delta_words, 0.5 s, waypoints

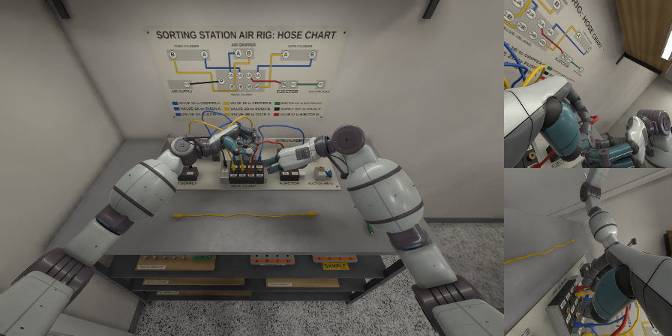R 91 500 510, -33 77 54, -93 -16 -34, 30, tips 21 33 153, 33 83 154, 9 83 155. L 22 435 541, 92 20 -33, -37 21 -90, 0, tips 24 -47 134, 28 -65 136, 9 -56 79. Base. Head 0 45. Camera 665, 0 71 71, 100 0 0

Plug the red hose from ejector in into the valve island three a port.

R left 8 up 5 near 7 tipaway 4 ccw 4 tipright 1 open 1t500500500i500500500m500500499 L down 1 near 19 tipaway 0 open 1t504477485i505522484m500500500 B500500500
